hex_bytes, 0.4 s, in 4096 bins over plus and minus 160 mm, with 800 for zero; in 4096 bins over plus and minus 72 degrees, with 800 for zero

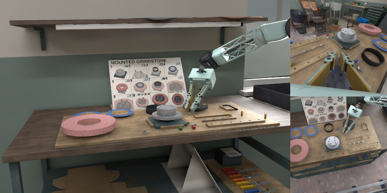R 211 333 1266, -42 57 -70, -86 1 51, 16. Base. Camera 381, -1 21 98, 100 3 0

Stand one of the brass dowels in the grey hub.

A524A889387376F926E8B800800800
